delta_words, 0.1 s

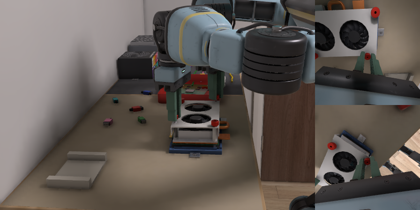R 148 324 1079, 0 100 1, 76 0 65, 16. L 28 324 924, 0 100 0, -40 0 -92, 16. Base. Camera 409, -1 31 95, 100 4 0

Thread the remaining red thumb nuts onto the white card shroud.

R left 1 down 3 ccw 11 close 7 L down 4 near 1 ccw 11 close 7 B500500500
